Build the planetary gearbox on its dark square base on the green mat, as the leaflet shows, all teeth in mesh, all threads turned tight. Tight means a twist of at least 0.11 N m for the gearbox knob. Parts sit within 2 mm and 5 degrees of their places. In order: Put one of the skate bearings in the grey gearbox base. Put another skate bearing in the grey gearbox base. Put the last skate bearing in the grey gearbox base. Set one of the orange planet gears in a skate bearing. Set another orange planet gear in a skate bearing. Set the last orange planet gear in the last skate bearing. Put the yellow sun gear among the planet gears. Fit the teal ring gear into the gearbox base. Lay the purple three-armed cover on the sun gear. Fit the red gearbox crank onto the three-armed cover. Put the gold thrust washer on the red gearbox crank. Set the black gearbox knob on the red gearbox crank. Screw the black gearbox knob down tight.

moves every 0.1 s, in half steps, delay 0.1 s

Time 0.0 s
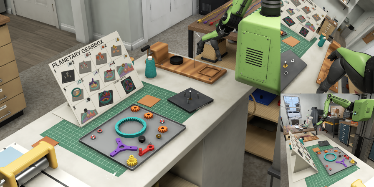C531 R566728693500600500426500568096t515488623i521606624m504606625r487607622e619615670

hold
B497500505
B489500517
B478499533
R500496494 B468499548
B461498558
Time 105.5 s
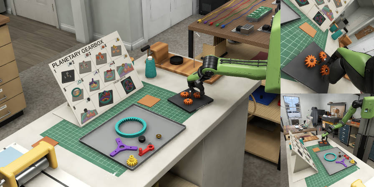C531 R550761665517598513439500579020t514522624i516569626m507546563r490543556e628709618

R500506500t502508499
hold
hold
Rt500504499i500496499
Rt499500500i500499500
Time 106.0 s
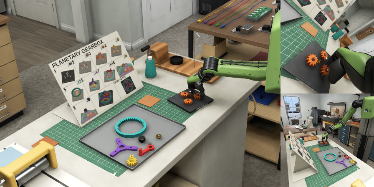C531 R550763665517598514438500578020t515522624i516569626m507546563r490543556e629709618

Rt500499500i500502500
R500500500t500498500i500503500
Rt500496500i500504500
Rt500493500i500508500m500499503r500499502
Ri500506500m500499505r500499505
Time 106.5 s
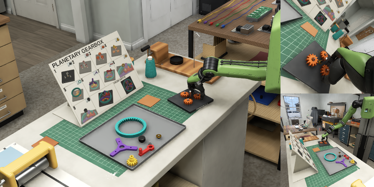C531 R550763665517598514438500578026t515519624i515573626m507545563r490543556e629709618

Rt501498500m500500506r500499505
Rm500500506r500499505
Rt500501500m500499505r500499505
Rm500499504r500499504
Rr500499503
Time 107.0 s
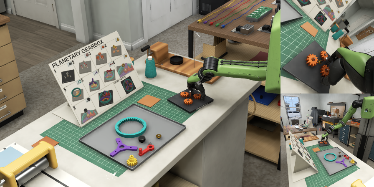C531 R550763665517598514438500578031t515515624i515578626m507544572r490541563e629709618

Rr500499502
Rm500500501
hold
R500494500500502500500
R500484500500504500500
R498472499499510502500
R499462497498518503500
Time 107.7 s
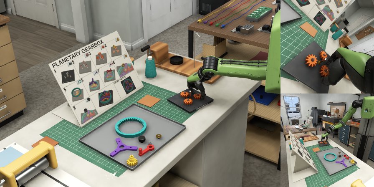C531 R550761665517598514439500579031t515515624i515578626m507544574r490540566e629709618

R499456483497518505500
R496454457496512507500
R494466435493500507500
R493486422495484508500
R495510430496478507500
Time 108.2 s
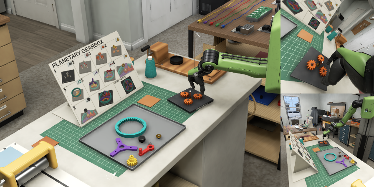C531 R549750656513599508448500585031t515515624i515578626m507544574r490540566e629709618

R494530454495478504500
R496532476497484501500
R499518490
hold
R498500499499500502500
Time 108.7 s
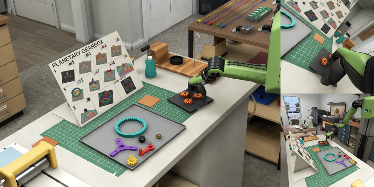C531 R548755645509599507435500576031t515515624i515578626m507544574r490540566e634712611

R498500499
hold
B500500504
B500500514
B500500530
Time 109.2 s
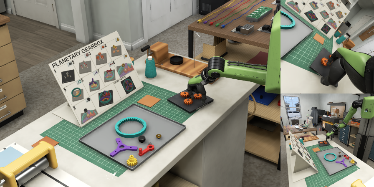C531 R548755645508599507435500576031t515515624i515578626m507544574r490540566e633712611

R497500498 B500500545
B500500556
B500500564
B500500569
B500500571
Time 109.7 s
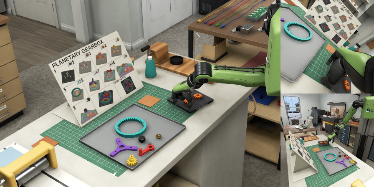C531 R528755630507599508423500563031t515515624i515578626m507544574r490540566e618712612

R499498499 B500500569
B500500562
R502500499 B500500552
R503500500 B500500541
B500500527
